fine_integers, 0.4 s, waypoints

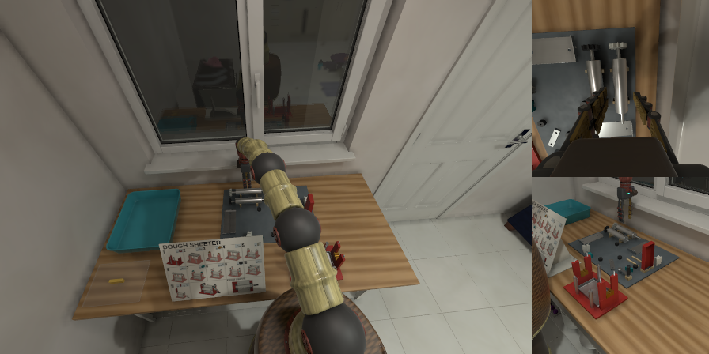R 837 -128 134, 0 0 -100, 91 -40 0, 54. Base. Camera 54 154 1089, 59 -31 -74, -46 -89 0
83685,-12819,13444,-26322,-17141,-51,5374,0,0,0

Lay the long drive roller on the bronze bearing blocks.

83629,-12734,4689,-26199,-17221,-139,5374,-22,4,0
